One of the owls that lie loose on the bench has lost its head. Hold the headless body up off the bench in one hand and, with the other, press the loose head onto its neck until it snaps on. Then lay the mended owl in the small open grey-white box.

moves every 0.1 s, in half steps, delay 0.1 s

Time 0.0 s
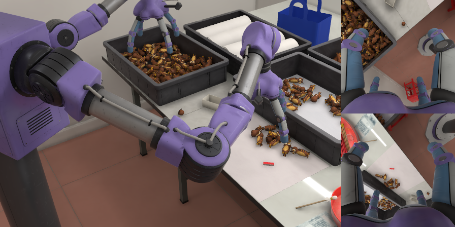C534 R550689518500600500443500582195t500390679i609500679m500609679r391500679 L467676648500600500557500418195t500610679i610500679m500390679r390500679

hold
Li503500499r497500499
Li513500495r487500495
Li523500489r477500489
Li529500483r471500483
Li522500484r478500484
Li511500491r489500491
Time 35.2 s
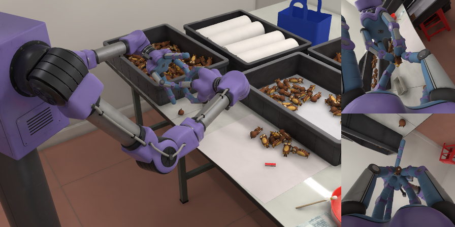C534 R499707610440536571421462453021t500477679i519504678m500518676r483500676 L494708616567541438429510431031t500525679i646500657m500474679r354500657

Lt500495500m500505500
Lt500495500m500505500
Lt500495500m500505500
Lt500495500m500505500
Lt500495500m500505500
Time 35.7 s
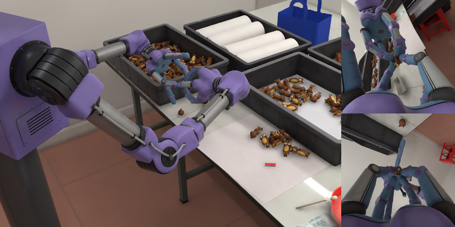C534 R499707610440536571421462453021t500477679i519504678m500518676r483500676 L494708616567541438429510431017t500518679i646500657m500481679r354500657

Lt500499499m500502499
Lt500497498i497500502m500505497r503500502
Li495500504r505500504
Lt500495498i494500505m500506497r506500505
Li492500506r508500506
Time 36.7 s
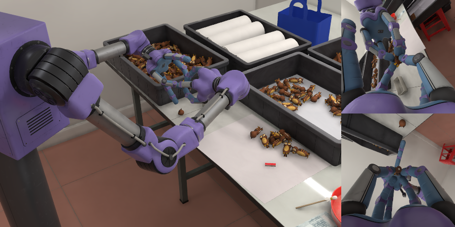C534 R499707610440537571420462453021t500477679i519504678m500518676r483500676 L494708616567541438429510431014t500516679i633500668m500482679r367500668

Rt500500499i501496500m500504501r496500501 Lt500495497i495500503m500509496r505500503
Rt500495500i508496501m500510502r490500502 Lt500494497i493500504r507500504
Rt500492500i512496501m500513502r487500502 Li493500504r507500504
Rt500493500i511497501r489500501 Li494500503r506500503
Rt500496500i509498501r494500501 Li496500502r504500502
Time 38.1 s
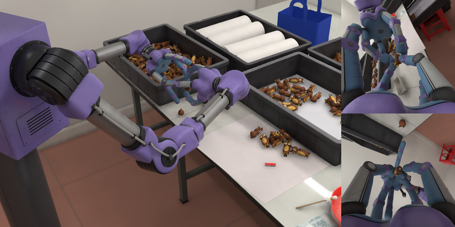C534 R499707609440537571420462453043t500468679i532500679m500532679r469500679 L494708616567541438429510431013t500515679i622500674m500482679r378500674

R533492473494498494500
R532502488487498488500 L499500503499500498500
R522516513482498481500 L481496513494498496500
R510528535477498477500 L462492524489494493500
R501532549475498473500 L436486534483490489500
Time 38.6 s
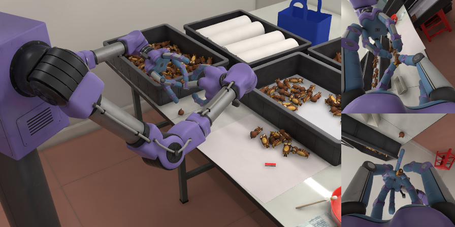C534 R506709609445553565416467456045t500467679i533500679m500532679r468500679 L490707619569537438431510429013t500515679i622500674m500482679r378500674

R499534549475498471500 L418478538477488485500
R495536546473498472500 L404472535473488484500
R491536546473498473500 L402466529473488484500
R488536545473496473500 L407460519473490484500
R486538543473496472500 L416458509476492485500
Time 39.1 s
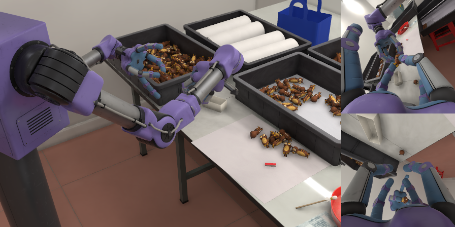C534 R505720620459578548411478459045t500467679i533500679m500532679r468500679 L466698627580514441441502420013t500515679i622500674m500483679r378500674

R481542541473496472500 L436468504481494488500
R476542539473496472500 L458476500487496492500t500496498i499500501m500510495r501500501
R475542537473496472500 L479488501492500495500
R470544534473496473500 L494496500
R464544530473496473500
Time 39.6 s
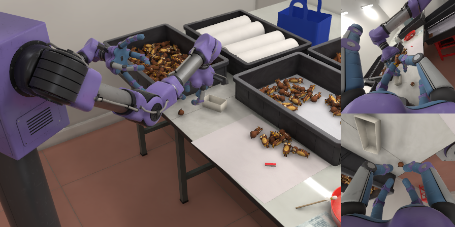C534 R500732629478594525409490459045t500467679i533500679m500532679r468500679 L456692627582503443443497418013t500516679i621500674m500483679r379500674

R461540527473496473500
R459536521474496475500
R461530516477496477500
R468520512483496483500
R477512508488498490500
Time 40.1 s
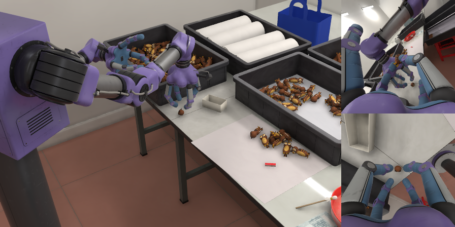C534 R491741634498600504410499457045t500467679i533500679m500532679r468500679 L456692627582503443443497418013t500516679i621500674m500483679r379500674

R489506504494500494500
hold
hold
hold
R498516501t500501499i498500499m500498499r502500499
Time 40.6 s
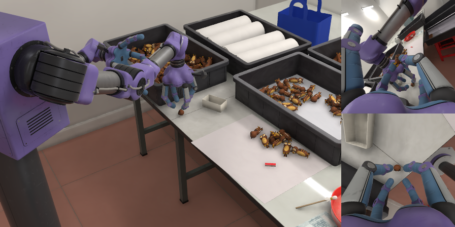C534 R490741634500600501410501457045t500467679i533500679m500532679r468500679 L456692627582503443443497418013t500516679i621500674m500483679r379500674

R497530503502502499500t500504498i494500497m500494497r507500497
R499538503502504499500t500504500i496500500m500496500r504500500
R499534504502504499500
R499528504502504499500t500499501i502500501m500502501r497500501
R501522502t500502499i496500498m500496498r504500498
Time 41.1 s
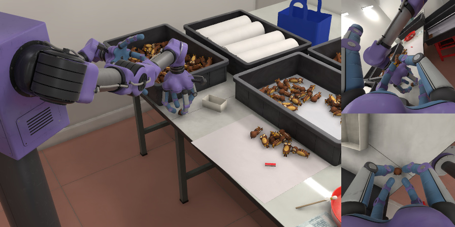C534 R489750635501600502409501459038t500471678i529500678m500529678r471500679 L456692627582503443443497418013t500516679i621500674m500483679r379500674

R501518502t500499500i501500500m500501500r500500501
R500516500t500502499i496500499m500496499r504500499
R501508502t500504499i495500498m500495498r506500498
Rr506500497
Ri496500499
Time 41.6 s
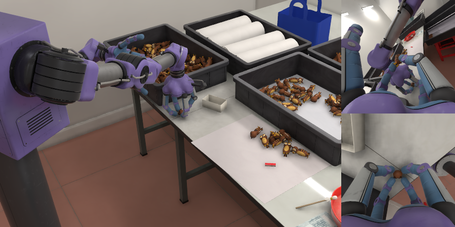C534 R489753635501600502409502459029t500475677i524500676m500523676r477500676 L456692627582503443443497418013t500516679i621500674m500483679r379500674

Rt500496502i505500503m500506503r495500503
Rt500499500i502500501m500502501r499500501
Rt500498501i504500502m500504502r495500502
Rt500503501i498500501m500498501r503500501
hold
